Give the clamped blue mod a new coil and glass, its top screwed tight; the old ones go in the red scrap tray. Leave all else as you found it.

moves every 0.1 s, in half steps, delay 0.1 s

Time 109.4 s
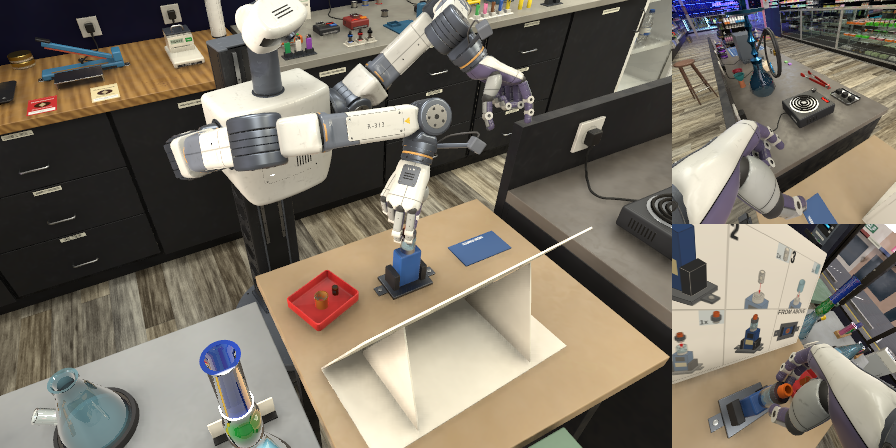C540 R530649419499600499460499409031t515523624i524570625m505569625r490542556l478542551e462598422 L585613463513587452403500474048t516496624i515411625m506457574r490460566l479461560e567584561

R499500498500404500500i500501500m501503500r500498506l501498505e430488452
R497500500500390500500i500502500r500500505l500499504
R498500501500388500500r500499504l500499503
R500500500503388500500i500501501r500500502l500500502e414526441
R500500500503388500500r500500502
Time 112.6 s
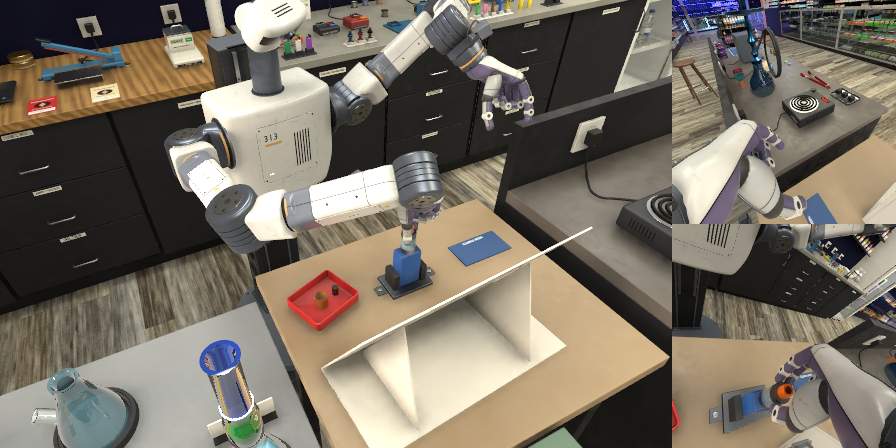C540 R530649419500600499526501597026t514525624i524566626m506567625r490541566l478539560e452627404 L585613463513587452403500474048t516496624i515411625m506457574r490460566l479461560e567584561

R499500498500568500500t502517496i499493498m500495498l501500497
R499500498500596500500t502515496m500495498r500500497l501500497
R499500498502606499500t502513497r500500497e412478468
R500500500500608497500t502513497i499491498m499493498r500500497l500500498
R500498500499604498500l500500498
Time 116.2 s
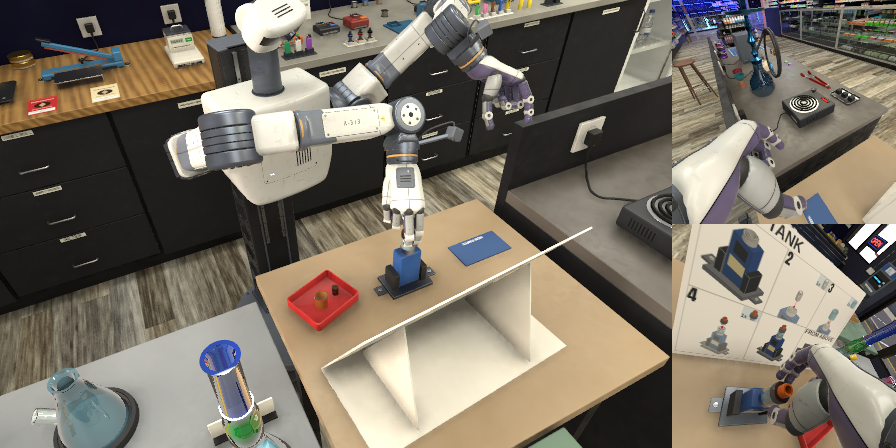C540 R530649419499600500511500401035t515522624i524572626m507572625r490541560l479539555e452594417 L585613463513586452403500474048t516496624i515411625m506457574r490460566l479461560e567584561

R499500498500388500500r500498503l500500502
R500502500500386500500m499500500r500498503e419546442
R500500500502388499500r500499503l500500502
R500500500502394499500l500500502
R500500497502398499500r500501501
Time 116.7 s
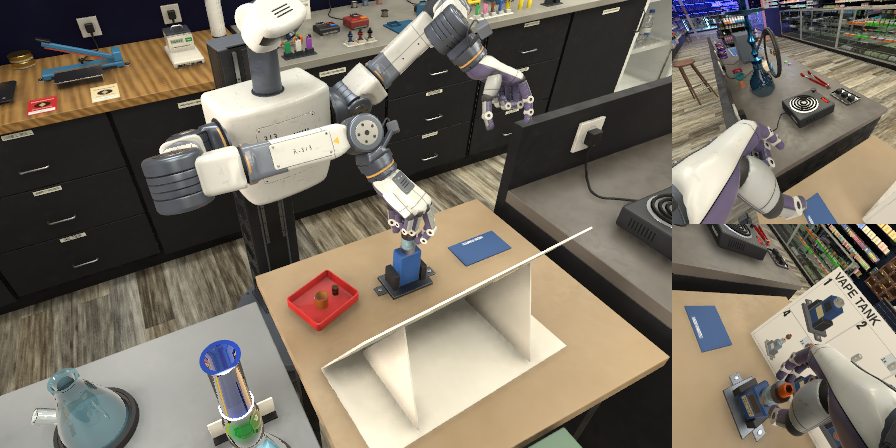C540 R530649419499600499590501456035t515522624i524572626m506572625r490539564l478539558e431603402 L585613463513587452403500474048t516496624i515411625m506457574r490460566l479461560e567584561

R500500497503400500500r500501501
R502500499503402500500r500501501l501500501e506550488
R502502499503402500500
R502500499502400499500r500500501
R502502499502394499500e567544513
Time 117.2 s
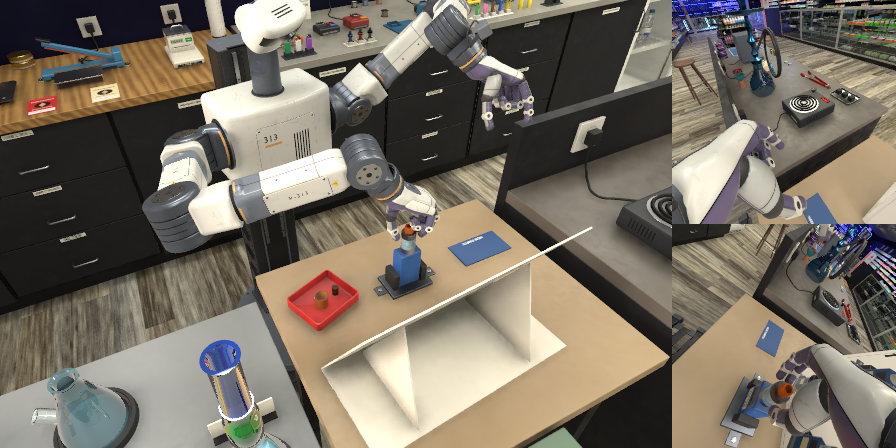C540 R530649419499600500591501542035t515522624i524572626m506572625r490540566l479539559e430618397 L585613463513587452403500474048t516496624i515411625m506457574r490460566l479461560e567584561

R500502500500390500500
R501500502500386500500
R501500502501410502500
R501500502501454502500
hold
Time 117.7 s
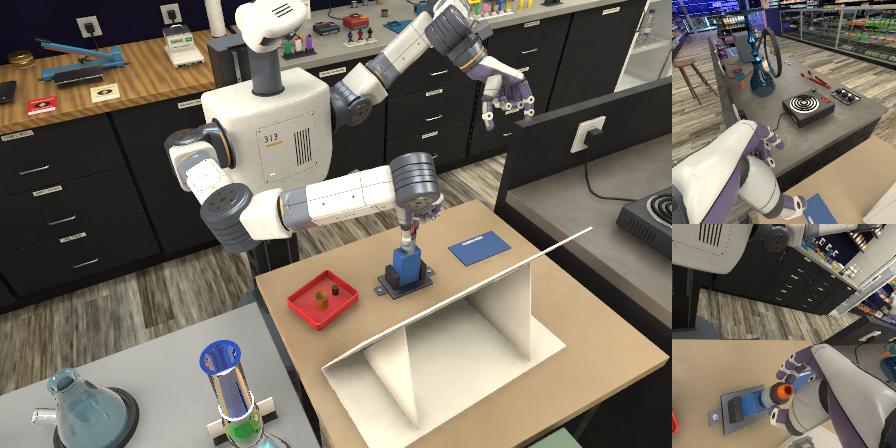C540 R530649419500600501525500597035t515522624i524572626m506572625r490540566l479539560e450625404 L585613463513587452403500474048t516496624i515411625m506457574r490460566l479461560e567584561

hold
hold
hold
R501500502497502500500t500505500i500494500m500495500
R501500502e494492499
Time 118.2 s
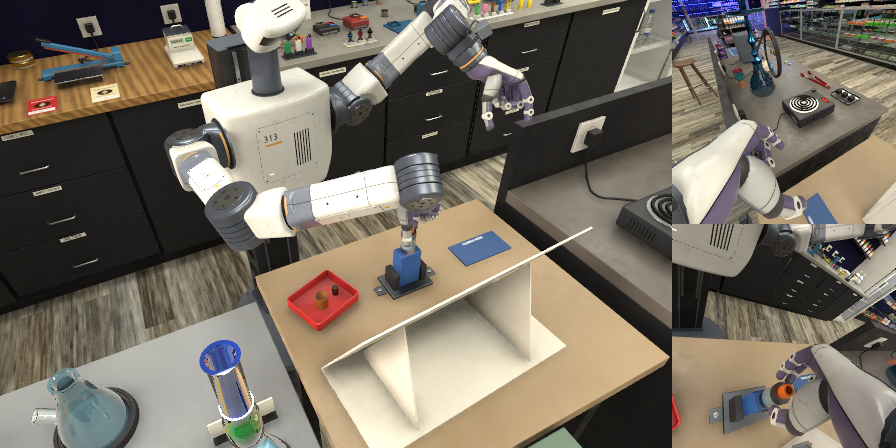C540 R530649419499600500523500597035t515522624i524572626m506572625r490540566l479539560e452625405 L585613463513587452403500474048t516496624i515411625m506457574r490460566l479461560e567584561

R502500499500504500500i500494499
R502500499500506500500t500499500i500496500m500495500
R501500502500518500500t500502500i500498500m500499500
R501500502499534498500t501508498i499496499m500497499r500501498l500500498
R500500500499568498500t501511497i499495498m500497498r500500497
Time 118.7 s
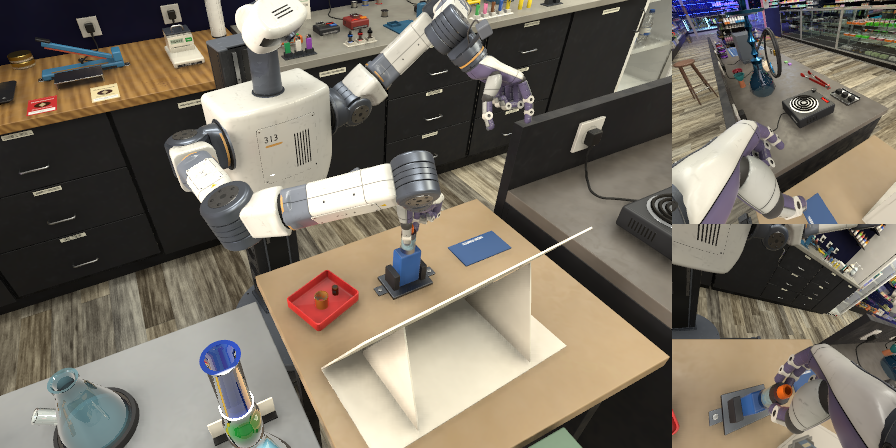C540 R530649419499600499533501594026t515525624i524565626m506566625r490540566l479539560e450624404 L585613463513587452403500474048t516496624i515411625m506457574r490460566l479461560e567584561

R499500498500596500500l501500497e413486463
R500500500500608497500t501511498i499494499m500496499r500500497
R500498503500608497500t502512498i499492498m500495499r500500497l501501497e422452483
R500498503500604497500t502513497i499491498e438428499
R500500500502598499500t503515496m500494498r500500497l500500498
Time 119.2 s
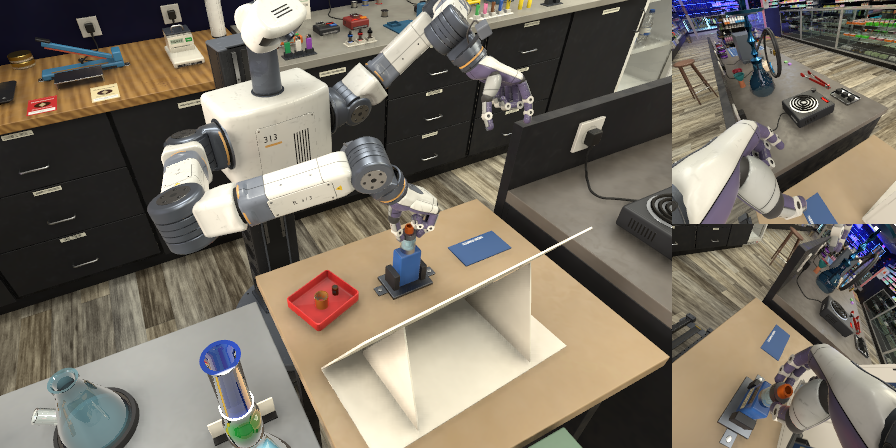C540 R530649419499600499593501536023t514527624i524565625m506565625r490540561l479540555e432619397 L585613463513587452403500474048t516496624i515411625m506457574r490460566l479461560e567584561

R500500500500596500500l500500498
R500500503499598498500r500501497l500500498
R501500502499602498500
R501500502500608500500i498491497r500501498l500501498e546426550
R501500502498612501500
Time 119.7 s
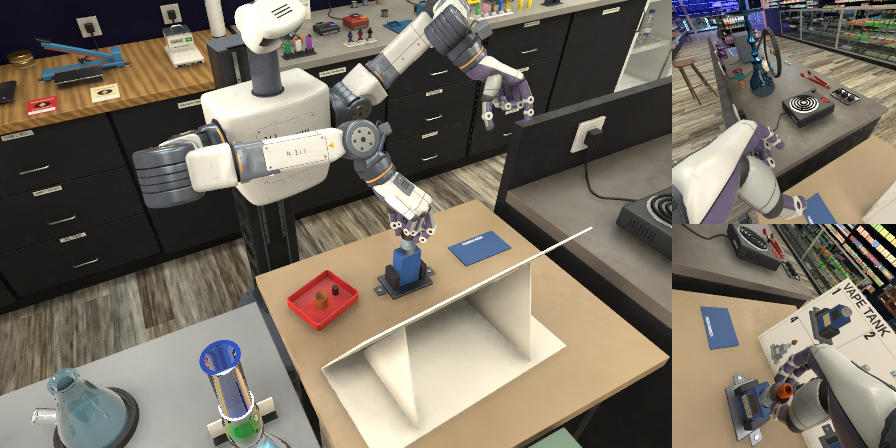C540 R530650419500600500587500450022t514527624i525565625m506565625r490541558l479540553e428601403 L585613463513587452403500474048t516496624i515411625m506457574r490460566l479461560e567584561

R501498502498614501500
R501498502498614501500r499501499l500501499e590464569
R501500502498614501500
R501498502497616503500e597514555
R503498500498614501500r500502499e595558531
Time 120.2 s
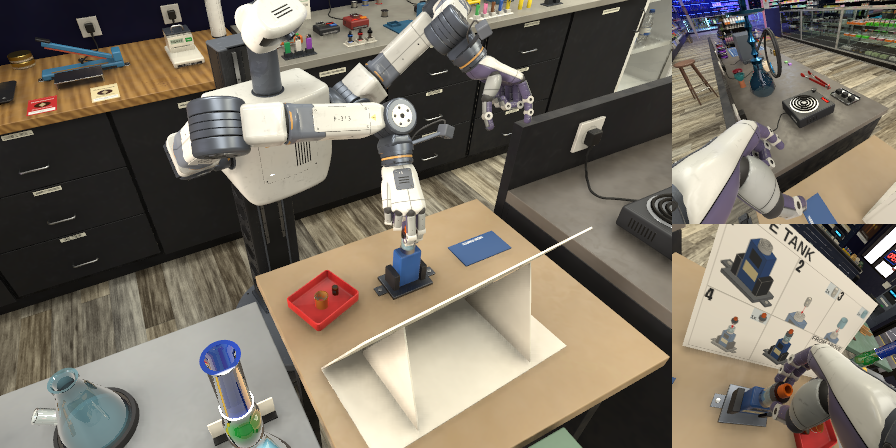C540 R530650419501600500504500400022t514527624i524565625m506565625r490542556l478542551e448589418 L585613463513587452403500474048t516496624i515411625m506457574r490460566l479461560e567584561

R501498502498602501500
R501498502498562501500e548536518
Rt505515497
hold
R500498500501500502500
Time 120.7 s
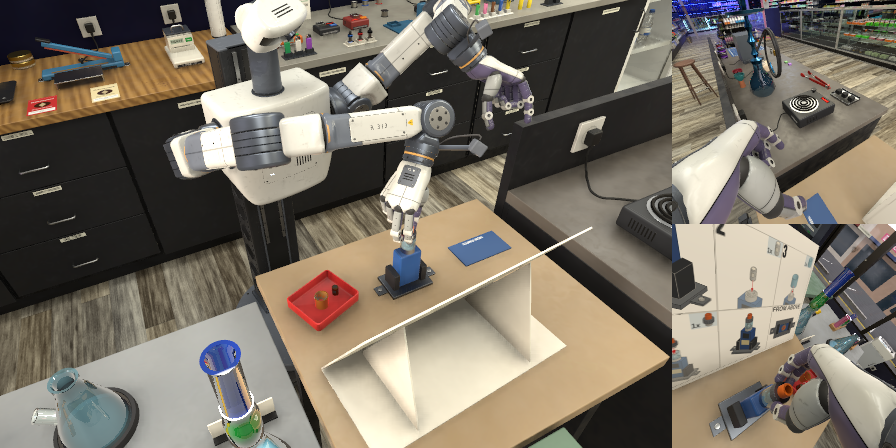C540 R530650419501600499449499414022t514527624i524565625m506565625r490543556l478542551e463599423 L585613463513587452403500474048t516496624i515411625m506457574r490460566l479461560e567584561

Rt503509498i499494499m500496499
Rt500502500i500498500m500499500
R500498500500498500500t499498500i500501500m500502500
R500500500500496500500t499496500i500503500m500504500
R501500502500490500500t500495499i500506499m500506499r500499501l500500501
R501500502500476503500t501495500i499506500m500505500r500498504l500498504
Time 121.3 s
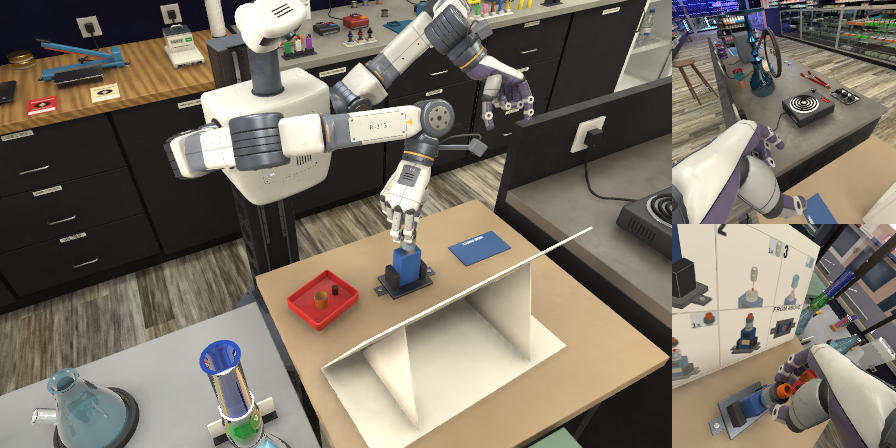C540 R530649419500600499450499413027t514525625i524567626m506567625r490543556l478542551e463598423 L585613463513587452403500474048t516496624i515411625m506457574r490460566l479461560e567584561

R500500500500454503500t501497500r500499503l500499503
R499500498500422500500t501499500r500498506l501498505
R499500498502398499500r500499504e424488448
R497500500500388500500r500500504l500500503
R498498501500388500500r500500503l500500503
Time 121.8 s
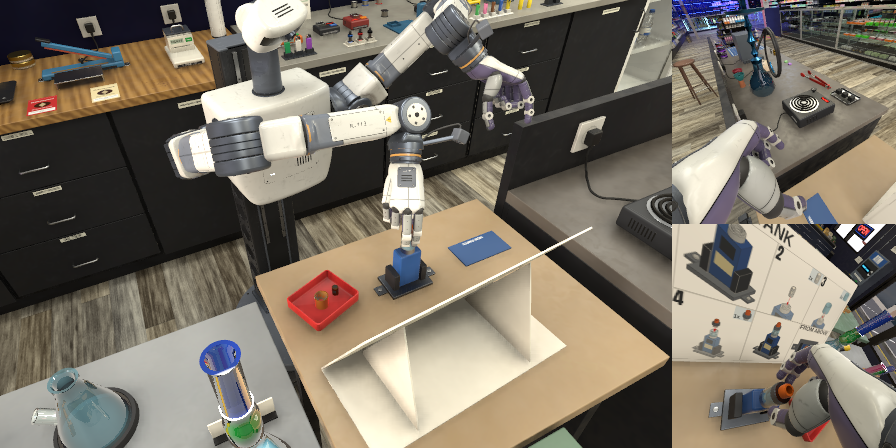C540 R531650419500600499501499400036t515521624i523572626m506572625r490541562l479539556e452597416 L585613463513587452403500474048t516496624i515411625m506457574r490460566l479461560e567584561

R500500500501390502500l500500502e415528443
R500500500501390502500r500500502l501499502
R500500500502390499500r500500502
R499500498502392499500e446558459
R500502497503398500500r500499501
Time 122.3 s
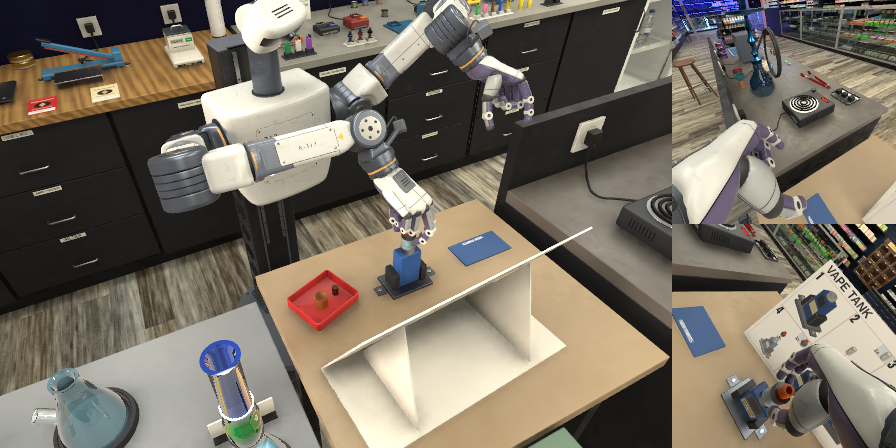C540 R530649419499600499585500447036t515521624i523572626m506572625r490541565l479539559e432605402 L585613463513587452403500474048t516496624i515411625m506457574r490460566l479461560e567584561

R502500499503402500500
R502500499503402500500e512578483
R502500499500398500500
R502502499500396500500
R500502500500390500500
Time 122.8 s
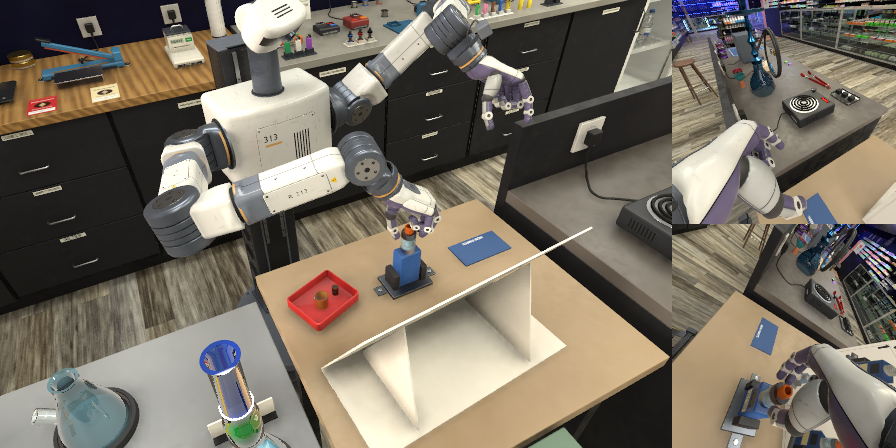C540 R530649419499600499594501534036t515521624i523572626m506572625r490540566l479539559e431622396 L585613463513587452403500474048t516496624i515411625m506457574r490460566l479461560e567584561

R500502500501388502500e585518531
R501502502501388502500
R501498502500414500500
R501500502500456500500
hold
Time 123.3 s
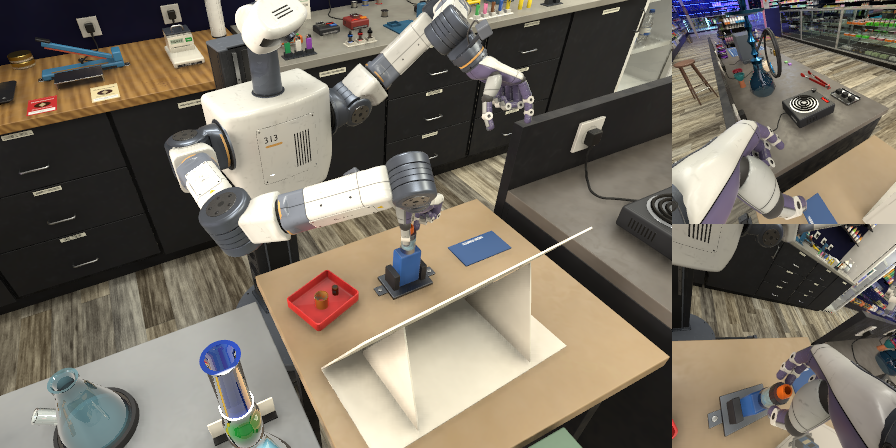C540 R530649419501600500529500596036t515521624i523572626m506572625r490540566l479539559e451627404 L585613463513587452403500474048t516496624i515411625m506457574r490460566l479461560e567584561

hold
hold
hold
R501500502498502501500t500507500i500494500m500493500
Rt500510500m500490500
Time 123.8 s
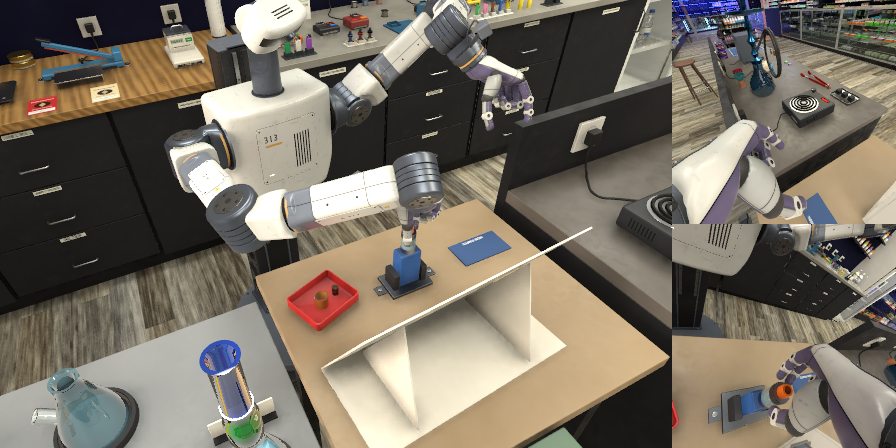C540 R530649419500600500524500597036t515521624i523572626m506572625r490540566l479539559e453627405 L585613463513587452403500474048t516496624i515411625m506457574r490460566l479461560e567584561

R499500498500504503500i500494500m500495500
R499500498501506502500t500498500i500494500m500496500
R500500503500518500500t501507498i500496499m500496498r500500499e483496488
R500500503500534500500t502515496i499493498m500492497r500500497l500500498
R499500498500566500500t503523493i499492497m500492496l501500497
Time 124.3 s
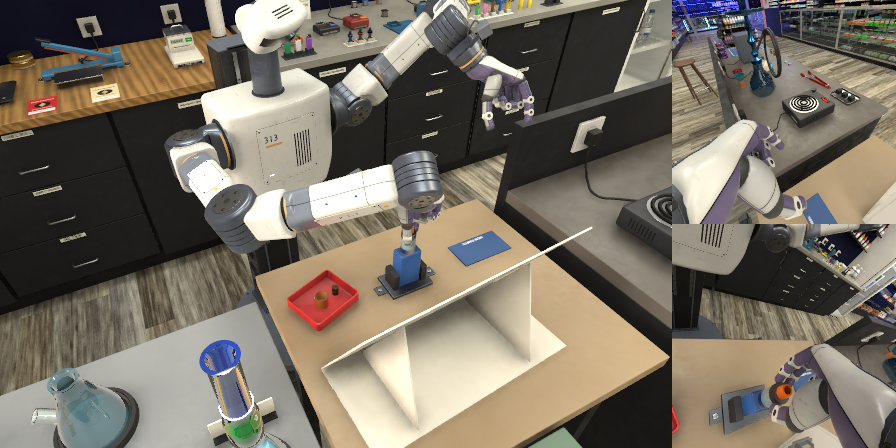C540 R530649419499600499530501595025t514524624i524565626m506565625r490540566l479539559e451626404 L585613463513587452403500474048t516496624i515411625m506457574r490460566l479461560e567584561

R499500498499596498500r500500497e414492461
R497500500499610498500t504524492i499491497m500491496r500500497l501501497
R498498501499608498500t503522493i498490497m500490496r500500497
R500498503499606498500r500500497l500500498e442448493
R500498503499602498500m499489496r500500497l500500498
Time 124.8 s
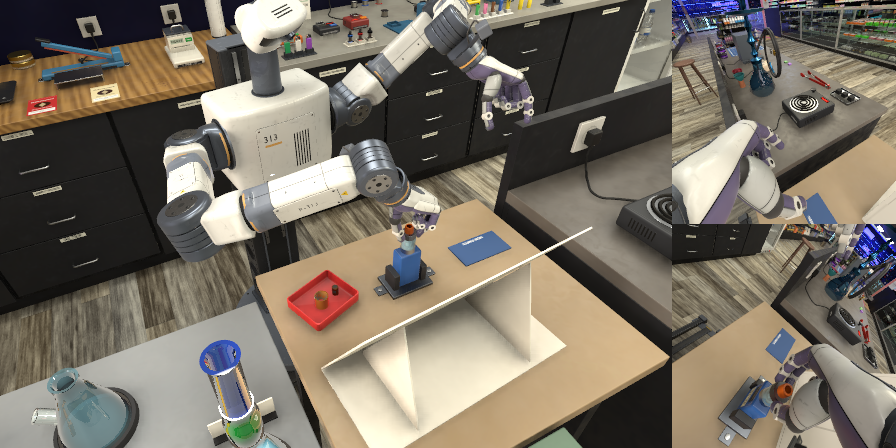C540 R530650419498600499589502545022t514528624i524565625m506565625r490540562l479540555e433623397 L585613463513587452403500474048t516496624i515411625m506457574r490460566l479461560e567584561

R500498503499600498500
R501498502499600498500t505522493r500501497l500501498
R501498502497604500500e529428533
R501500502497610500500
R501498502497614500500r499501499l500501499
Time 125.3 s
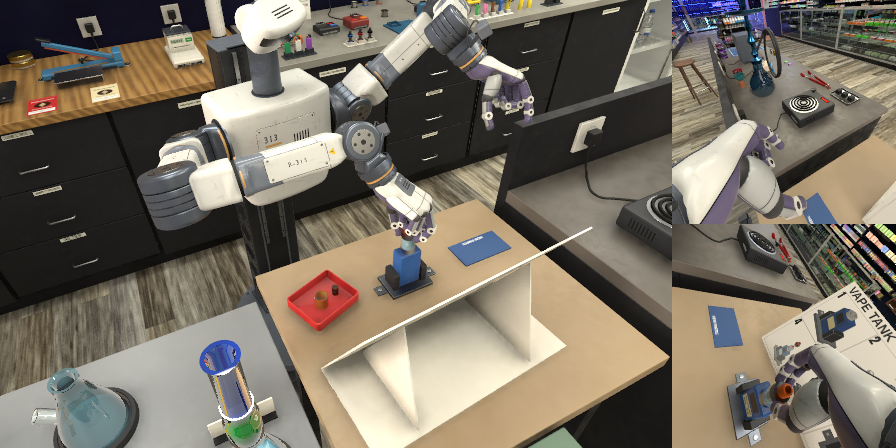C540 R530650419499600500590501456022t514528624i523565625m506565625r490541558l479540552e430606401 L585613463513587452403500474048t516496624i515411625m506457574r490460566l479461560e567584561

R501498502497614500500e582452560
R501498502496614501500
R501498502497616503500r500501499l500501499
R501498502498616501500e591494565
R500498500498616501500
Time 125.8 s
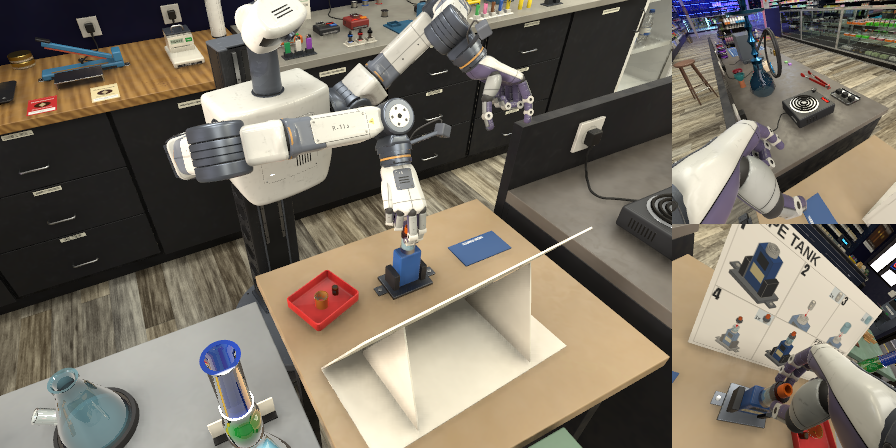C540 R530650419500600500510500400022t514528624i523565625m506565625r490541557l478541551e450596414 L585613463513587452403500474048t516496624i515411625m506457574r490460566l479461560e567584561

R500498500497594503500
R498498501497550503500
R498498501498516501500
Rt510521494m500487495r500501500
R497498500500500500500
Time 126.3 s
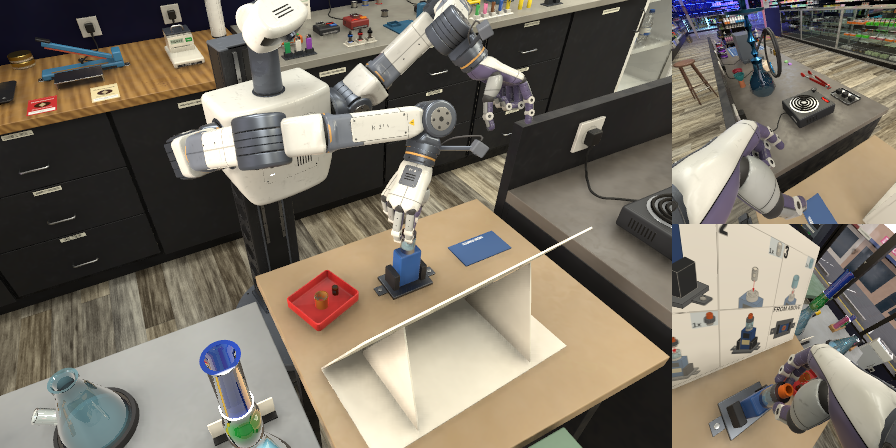C540 R530650419499600499449499414022t510528623i524564625m506566625r490542556l478542551e463599423 L585613463513587452403500474048t516496624i515411625m506457574r490460566l479461560e567584561

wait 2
R500500500500500500500t510522493
hold
Rt507514496i499494498m499492497
Rt501502500i500499500m500499500
Rt500498500i500502500m500502500
Rt500496500i500504500m500504500
R498500501t501493500i500508500m500508500r500499501l500499501
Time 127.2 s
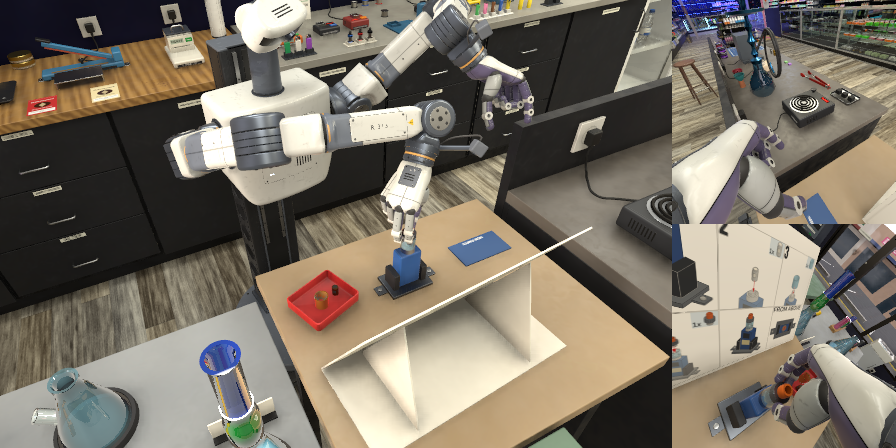C540 R530650419499600499450499414024t511526624i524565625m507566626r490543556l478542551e463599423 L585613463513587452403500474048t516496624i515411625m506457574r490460566l479461560e567584561

Rt503480500i500521500m500519500r500498504
Rt503475500i500526500m500525500r500499504l501498505
Rr500499507l501499503
Rl501499506
Rt501497500r500499505l500499504
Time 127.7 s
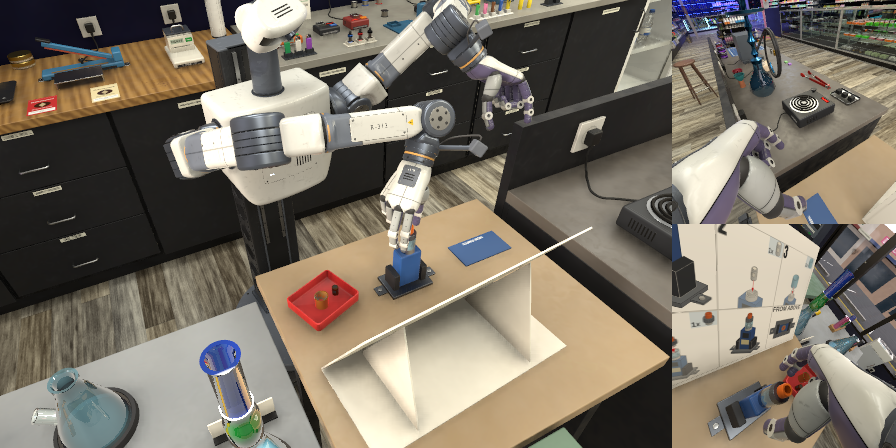C540 R530650419499600499449499414074t514502624i524592626m507591626r490541561l479540555e463599423 L585613463513587452403500474048t516496624i515411625m506457574r490460566l479461560e567584561

Rr500500502l500499504
Rr500500502
R500494500
R500478500
R500462500
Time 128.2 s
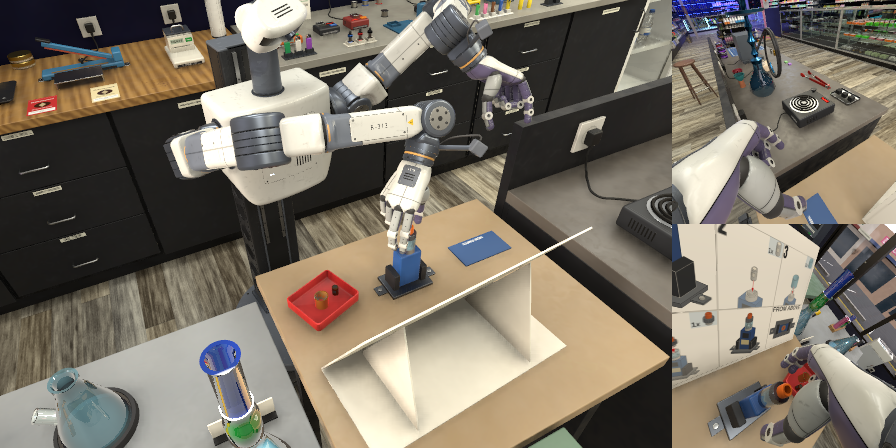C540 R530649419499600499449499414080t515499624i524594625m507594625r490540566l478539559e463598423 L585613463513587452403500474048t516496624i515411625m506457574r490460566l479461560e567584561

R500452500e497470518
R490452500499498496500e480462511
R467464501497492487500e448458483
R440474500496486480500e410448465
R422476499494482474500e382434469
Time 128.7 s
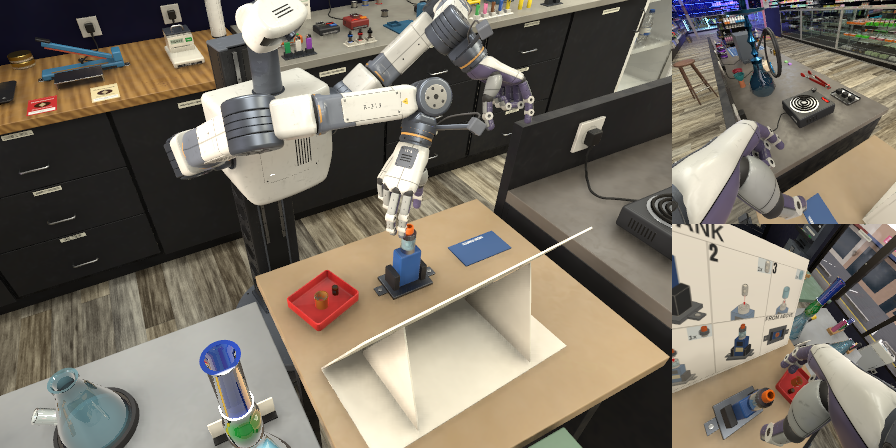C540 R528639419503600498451500413080t515499624i524594625m507594625r490540566l478539559e458591424 L585613463513587452403500474048t516496624i515411625m506457574r490460566l479461560e567584561

R413474501494480471500e369438475
R414474503493480472500e368458474
R419476504493480472500e374480471
R420478503491482474500
R424480502490484475500
